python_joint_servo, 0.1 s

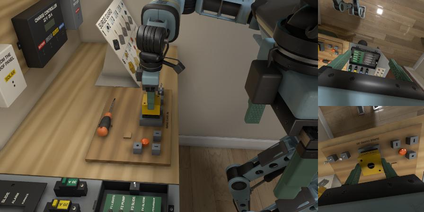R joints 126 24 -100 101 -85 82 -102, 487 -76 102, 0 0 -100, 4 100 0, 58. L joints 32 121 28 121 133 -97 41, 327 351 351, 0 0 -100, 0 100 0, 110. Torso joints 385. Base. Camera 468 561 578, -1 -79 -62, -100 -1 2
right.servo_j([2.194, 0.427, -1.744, 1.756, -1.478, 1.436, -1.785])
right.gripper.move(0.058)
left.servo_j([0.559, 2.110, 0.487, 2.108, 2.316, -1.699, 0.709])
left.gripper.move(0.110)
torso.move(0.385)
base.move(0.000, 0.000, 0.000)

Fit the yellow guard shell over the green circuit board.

right.servo_j([2.189, 0.427, -1.746, 1.756, -1.484, 1.431, -1.784])
right.gripper.move(0.052)
